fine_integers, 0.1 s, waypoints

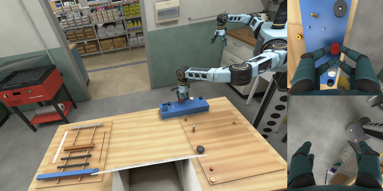R 362 -340 239, 0 0 -100, -87 50 0, 112, tips 19 -66 131, 19 66 131, -19 66 131, -19 -66 131. L 534 368 87, 1 0 -100, 61 -79 0, 18, tips 19 17 130, 19 -17 131, -19 -7 127, -19 6 127. Base. Camera 361 1186 770, 41 -69 -60, -90 -41 -14
36187,-34041,23921,15701,-27170,-56,11170,1857,-6587,13115,1857,6574,13119,-1857,6570,13121,-1857,-6571,13121,53437,36776,8664,29714,10082,69,1806,1889,1706,12998,1857,-1720,13059,-1857,-701,12693,-1857,584,12664,0,0,0

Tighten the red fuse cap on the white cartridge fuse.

36181,-34036,23915,15655,-27234,-23,11170,1857,-6583,13117,1857,6567,13123,-1857,6567,13123,-1857,-6567,13123,53051,37930,8684,31346,-1099,29,363,1887,729,12721,1857,-154,12466,-1857,-185,12525,-1857,83,12539,0,6,5
